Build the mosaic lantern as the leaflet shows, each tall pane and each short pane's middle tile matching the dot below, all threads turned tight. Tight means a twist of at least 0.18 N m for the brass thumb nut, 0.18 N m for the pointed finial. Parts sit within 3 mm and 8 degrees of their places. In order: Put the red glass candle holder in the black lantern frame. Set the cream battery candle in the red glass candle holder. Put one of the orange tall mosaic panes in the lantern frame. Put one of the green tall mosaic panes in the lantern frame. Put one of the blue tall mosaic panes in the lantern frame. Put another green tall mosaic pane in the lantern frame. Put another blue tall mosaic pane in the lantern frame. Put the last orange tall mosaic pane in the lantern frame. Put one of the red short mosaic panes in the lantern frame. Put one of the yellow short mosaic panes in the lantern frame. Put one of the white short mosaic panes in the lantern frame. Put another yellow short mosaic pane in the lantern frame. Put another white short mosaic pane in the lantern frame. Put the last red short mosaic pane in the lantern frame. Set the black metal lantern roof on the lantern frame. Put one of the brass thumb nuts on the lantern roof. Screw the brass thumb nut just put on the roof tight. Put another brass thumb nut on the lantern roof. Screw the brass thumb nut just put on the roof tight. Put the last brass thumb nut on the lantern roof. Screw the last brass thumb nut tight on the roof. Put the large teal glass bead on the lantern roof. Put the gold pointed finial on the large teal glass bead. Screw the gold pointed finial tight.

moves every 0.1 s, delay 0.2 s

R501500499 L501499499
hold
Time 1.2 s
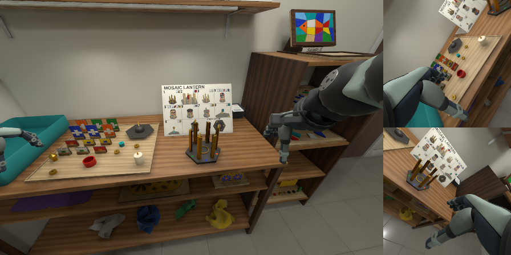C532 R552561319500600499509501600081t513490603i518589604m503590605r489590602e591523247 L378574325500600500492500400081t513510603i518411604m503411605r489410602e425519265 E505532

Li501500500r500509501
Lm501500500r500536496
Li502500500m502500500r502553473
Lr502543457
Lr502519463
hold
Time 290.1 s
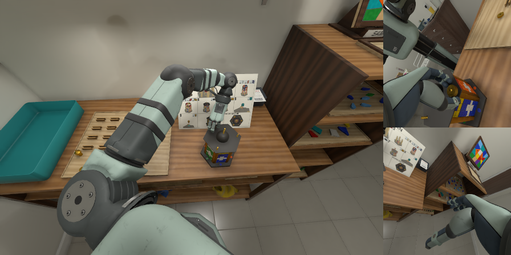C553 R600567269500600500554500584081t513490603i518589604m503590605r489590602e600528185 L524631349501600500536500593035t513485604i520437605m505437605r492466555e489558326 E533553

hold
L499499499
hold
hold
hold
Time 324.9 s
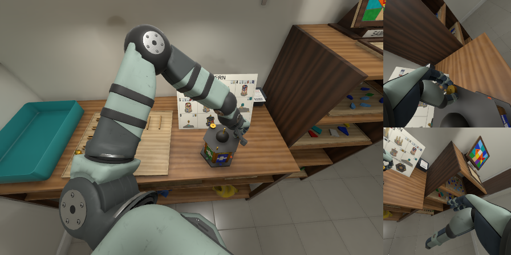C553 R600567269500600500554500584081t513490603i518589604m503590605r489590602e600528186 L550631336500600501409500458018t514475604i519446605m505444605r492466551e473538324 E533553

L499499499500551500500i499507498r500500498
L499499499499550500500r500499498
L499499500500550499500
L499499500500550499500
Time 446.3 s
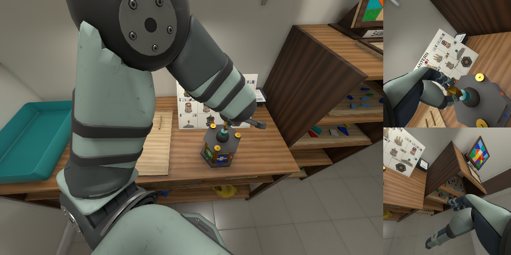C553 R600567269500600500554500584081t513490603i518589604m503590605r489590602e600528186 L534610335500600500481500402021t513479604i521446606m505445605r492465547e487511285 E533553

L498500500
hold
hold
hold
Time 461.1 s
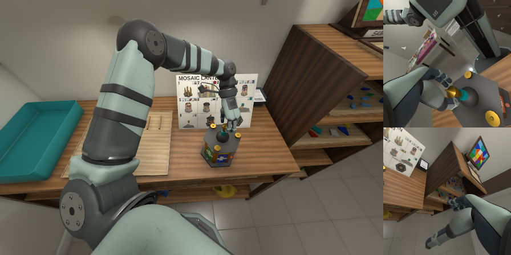C553 R600567269500600500554500584081t513490603i518589604m503590605r489590602e600528185 L533613335500600500449500586036t512485604i520437605m505437605r492466555e470532320 E533553

L500499499501448500500
L500499499500449500500
L501499500500449500500
L501499500501448500500e498484484
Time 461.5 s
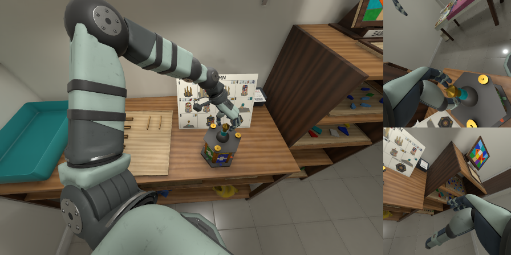C553 R600567269500600500554500584081t513490603i518589604m503590605r489590602e601528186 L533613335500600500403500524036t512485604i520437605m505437605r492466555e458524315 E533553

L501499500501448500500
L501499500501449500500
L501499500500449500500
L501499500500448500500
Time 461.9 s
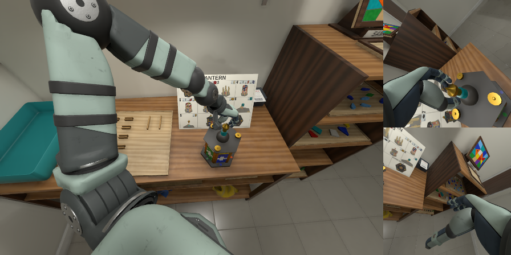C553 R600567269500600500554500584081t513490603i518589604m503590605r489590602e601528186 L533613335499600500415499447036t512485604i520437605m505437605r492466555e463516306 E533553

L501500500501448500500
L500499500501449500500
L500499500500456499500
L499500500500466499500
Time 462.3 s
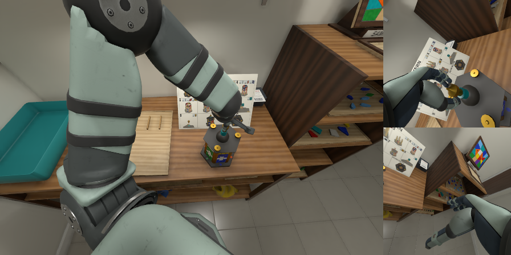C553 R600567269500600500554500584081t513490603i518589604m503590605r489590602e600528186 L533613336499600500477500403036t512485604i520437605m505437605r492466555e484513292 E533553

L498500501500481500500
L498500500
hold
hold
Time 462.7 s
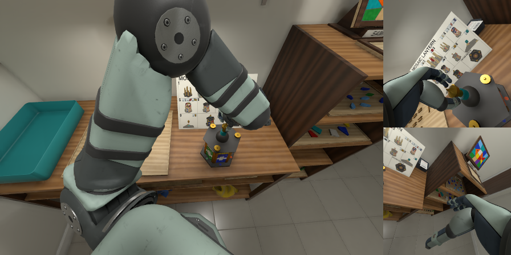C553 R599567269500600500554500584081t513490603i518589604m503590605r489590602e600527186 L533613336499600500510500400036t512485604i520437605m505437605r492466555e492516289 E533553

hold
hold
hold
hold
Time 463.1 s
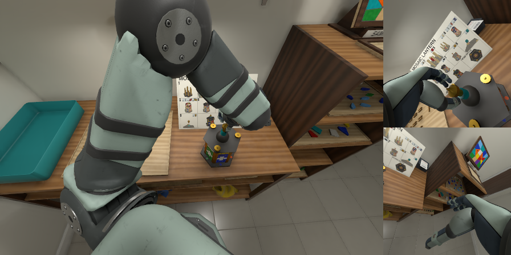C553 R600567269500600500554500584081t513490603i518589604m503590605r489590602e600528186 L533613336499600500509500400036t512485604i520437605m505437605r492466555e492516289 E533553

L499500500t500498500i500501500m500502500
L499501500500501500500t500495500i500505500m500505500
L499502499t500492500i500508500m500505500
L499502499501502500500t500495500i500504500m500505500
Lt500496500i500504500m500505500
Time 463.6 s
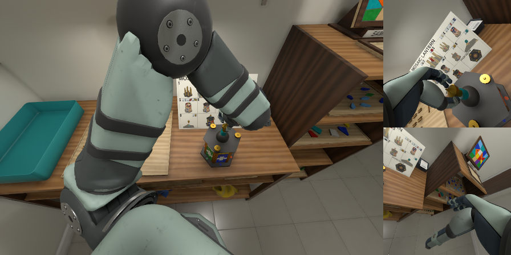C553 R600567269500600500554500584081t513490603i518589604m503590605r489590602e600528186 L533614336499600500508500400027t512481604i520441605m505441605r492466555e493516289 E533553

L498500500500502500500t500501500i500504500m500505500
L498500500500503500500t501494499i499502500m500502499
L499500500500505499500t501487497i499504499m500504498r500500498
L499500499500515499500t502481495i499506498m500506497
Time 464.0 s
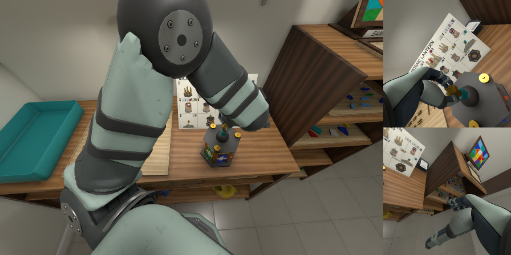C553 R600567269500600500554500584081t513490603i518589604m503590605r489590602e600528186 L534614336499600501505501400023t513480605i520444605m505444606r492466555e492516289 E533553

L498499499500527500500r500500498
L498499500499539500500t500488497m500506498r500500498
L498500500499548500500r500500498
L498500499500550499500r500500498
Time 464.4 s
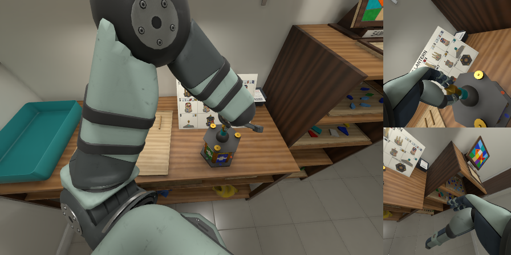C553 R600567269500600500554500584081t513490603i518589604m503590605r489590602e600528186 L533614336499600500466500406021t513477604i520444605m505443605r492466553e482513294 E533553

L498500499500550500500t500487497r500500498
L498500499500551500500t500485496i499507499m500507498r500500498
L498499499500552500500t500484495i499508498m500508497r500500498
L498500499500552500500t500483495m500509497r500499498
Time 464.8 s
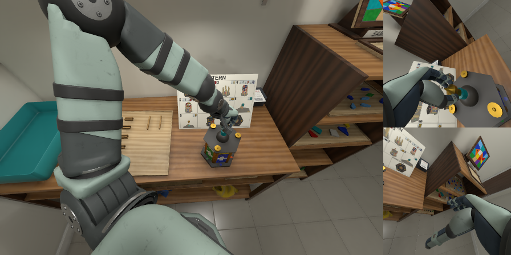C553 R600567269500600500554500584081t513490603i518589604m503590605r489590602e601528186 L534614335500600500410500456021t513477605i520444605m505443605r492466550e462517308 E533553

L499500499500552499500
L499500499500552499500r500499499
L498500499500552500500
L498500499500552500500
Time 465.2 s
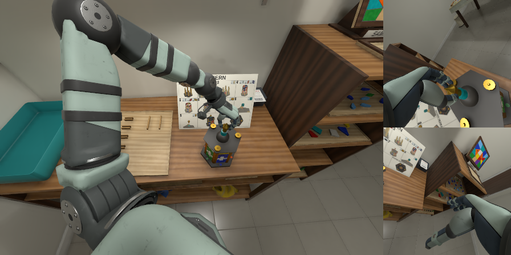C553 R600567269500600500554500584081t513490603i518589604m503590605r489590602e601528185 L533614335501600500406501534021t513477604i521445605m505443605r492465548e459526316 E533553

L498500499500552500500r500499499
L498500499500552500500
L498499499500552500500
L498499499500552500500t500485496m500508497
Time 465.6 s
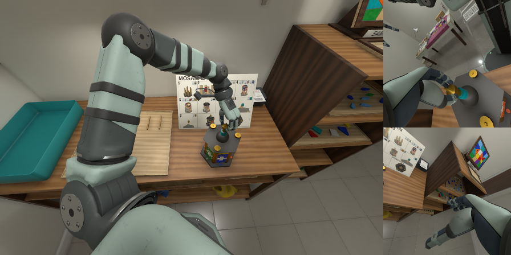C553 R600567269500600500554500584081t513490603i518589604m503590605r489590602e600528185 L533614335501600500459500591021t513477604i521444605m505443605r492464547e473534321 E533553

L498500499500551500500t500487496i499506498
L498500499500552500500t500489497m500507498
L498499500500551500500t500487497e537510484
L498500500501551500500t500488497i499505499m500506498
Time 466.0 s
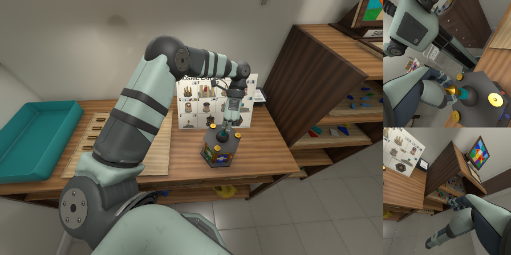C553 R599567269500600500554500584081t513490603i518589604m503590605r489590602e600528185 L533614335501600499538500593021t512478605i521445605m505443605r492464547e490541319 E533553

L499500500501550500500
L499499500500544501500
L498500500500534500500
L498500500500519500500
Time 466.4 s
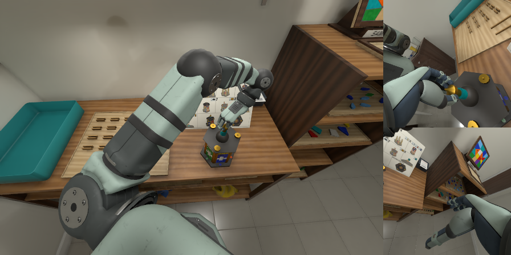C553 R599567269500600500554500584081t513490603i518589604m503590605r489590602e600528186 L533614336500600499591501542021t512478605i520445605m505443605r492464547e504543308 E533553

hold
hold
hold
Lt501486497m500507498
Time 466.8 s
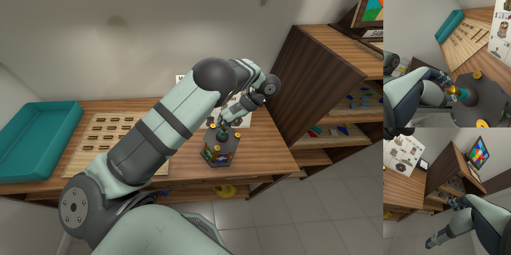C553 R599567269500600500554500584081t513490603i518589604m503590605r489590602e600527186 L533614336499600499596501526021t512478605i520445605m505443605r492464547e508543305 E533553

L498499500t501492498i499503499m500504499
Lt500499500i500501500m500501500
L498498500t500501500i500499500m500499500
L498497500
L498497499500495500500t500501500i500499500m500499500
L498498499500483500500i500498500
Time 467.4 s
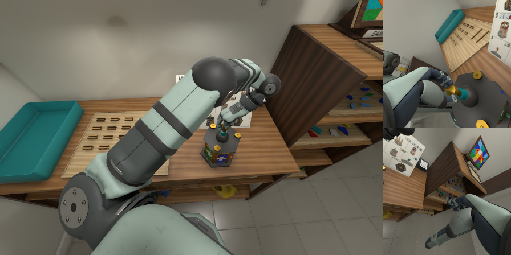C553 R599567269500600500554500584081t513490603i518589604m503590605r489590602e600528186 L533614336499600499596501527024t512480605i520444605m505442606r492464547e508543305 E533553

L497499499500469499500t500504500i500495500m500496500
L497500499500458499500t501505500i500494500m500494500r500501504
L497500499500452500500m500496500
L497499499500451500500r500501504
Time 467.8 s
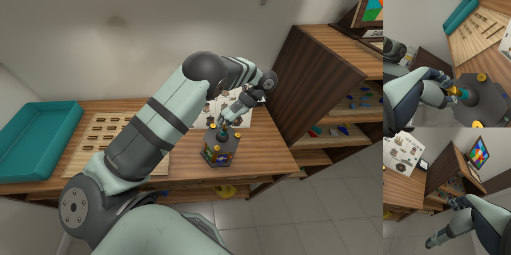C553 R599567269500600500554500584081t513490603i518589604m503590605r489590602e600528186 L533613336500600499582500558030t512482605i520440605m505439606r492464547e499542313 E533553

L498499498500451500500r500501504
L498499497500451500500i499499500r500501504
L499499498500451500500r500501503
L499499499500451499500
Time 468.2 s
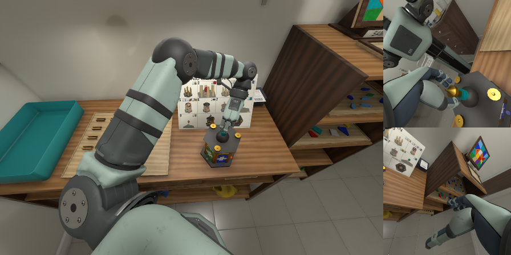C553 R600567269500600500554500584081t513490603i518589604m503590605r489590602e600528185 L533613335500600499519501598036t513485605i520437605m505436606r492466553e484538320 E533553

L499500499500451499500
L499499498500451500500
L500499499500451500500
L500499499500451500500e468487493
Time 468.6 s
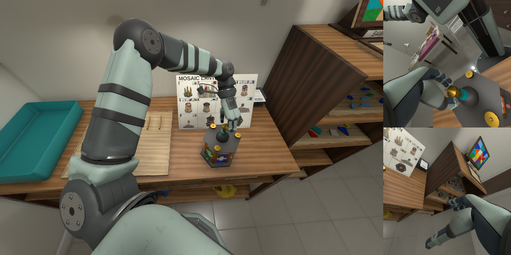C553 R600567269500600500554500584081t513490603i518589604m503590605r489590602e601528185 L533613335501600500445501584036t513485605i520436605m505436606r492466555e467531320 E533553

L500499499501450500500
L500499499501451500500
L501499500500451500500
L501499500500450500500
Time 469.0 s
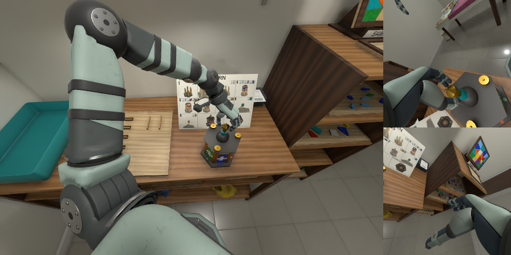C553 R600567269500600500554500584081t513490603i518589604m503590605r489590602e601528186 L533613335500600500403500522036t513485605i520436605m505436606r492466555e456524315 E533553

L501499500501450500500
L501499500501450500500
L501499500501450500500
L501499500501450500500
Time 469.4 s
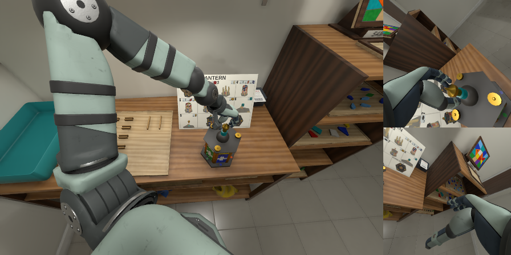C553 R600567269500600500554500584081t513490603i518589604m503590605r489590602e601528186 L533613335499600500414500448036t513485605i520436605m505436606r492466555e464516305 E533553

L500500500500454500500
L500500500500461499500
L499500500500474499500
L498500500500488500500
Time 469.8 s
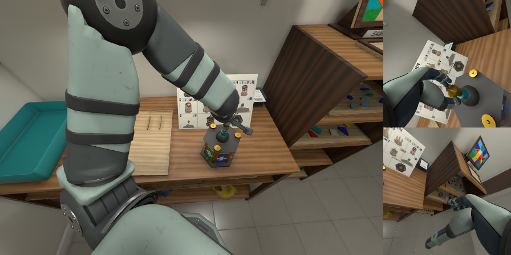C553 R600567269500600500554500584081t513490603i518589604m503590605r489590602e600528186 L533613336499600500469500405036t513485605i520436605m505436606r492466555e484514293 E533553

L498499500
hold
hold
hold
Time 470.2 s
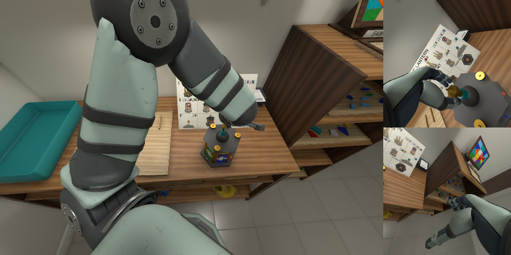C553 R600567269500600500554500584081t513490603i518589604m503590605r489590602e600528186 L533613335499600500486500401036t513485605i520436605m505436606r492466555e487514291 E533553

hold
hold
hold
L498501500500502500500t500496500i500503500m500504500
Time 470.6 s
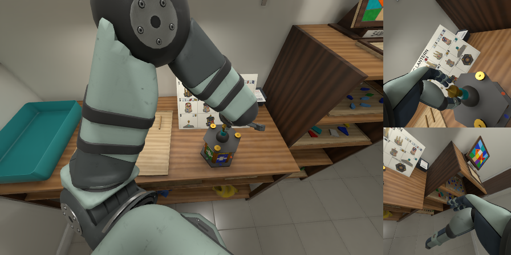C553 R600567269500600500554500584081t513490603i518589604m503590605r489590602e600528186 L534613335499600500486500401036t513485605i520436605m505436606r492466555e487514291 E533553

L498502500500505500500t500494500i500507500m500506500
L498502500500505499500t500494500i500507500m500506500
L499502500t500494500i500505500m500506500
L499501500500502500500t500499500i500503500m500503500e499502505
